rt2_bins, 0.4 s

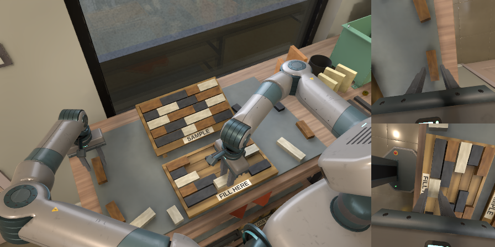R 381 14 78, 0 0 -100, 100 0 0, 33. L 668 418 64, 0 0 -100, 3 100 0, 48. Base. Camera 13 346 957, 58 -28 -77, -45 -89 -2

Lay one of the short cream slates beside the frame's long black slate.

0 127 128 125 128 128 128 255 127 128 125 128 128 128 159 128 128 128
